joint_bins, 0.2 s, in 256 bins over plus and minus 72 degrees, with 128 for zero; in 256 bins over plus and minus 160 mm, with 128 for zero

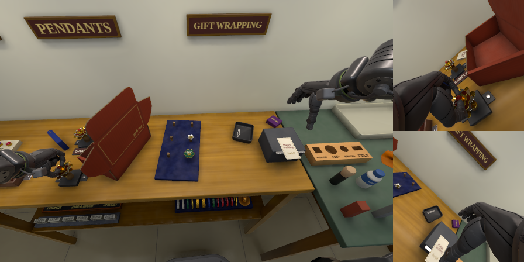R joints 142 84 -128 131 -104 72 -131, 435 -312 257, 0 0 -100, 100 0 0, 81, tips 13 -10 103, 18 89 104, 3 90 105, -11 90 102, -24 88 86. L joints 103 93 -125 118 54 -41 42, 437 406 69, -1 0 -100, -100 -1 1, 4, tips 14 -27 90, 16 -50 91, 6 -37 57, -8 -34 51, -17 -33 47. Torso joints 748. Base. Camera 130 -7 565, 65 -6 -76, -9 -100 0

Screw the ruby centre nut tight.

128 128 128 128 128 128 128 255 128 128 128 128 128 128 128 128 128 128 128 128 128 128 128 126 126 131 118 167 132 73 0 128 128 128 128 128 128 128 128 128 128 128 127 128 128 128 128 128 128 128
